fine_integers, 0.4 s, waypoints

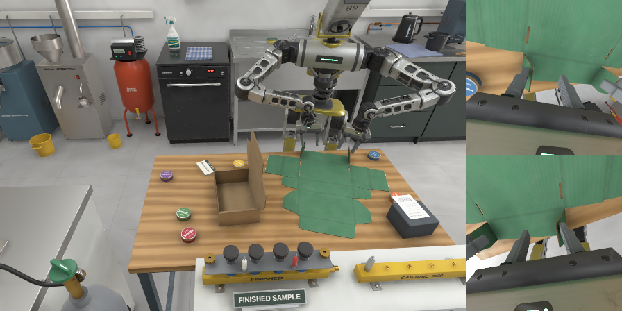R 303 -26 86, 0 21 -98, 0 -98 -21, 55. L 302 142 85, 1 -21 -98, 0 -98 21, 55. Base. Camera 1501 -129 883, -78 -18 -61, -23 97 1
30305,-2593,8553,-29331,-37,-35,5496,30203,14178,8475,29290,2,79,5496,0,0,0

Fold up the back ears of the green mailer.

38492,-7252,9675,-30496,-29,40,5496,38462,18838,9628,30519,15,-45,5496,0,1,-1
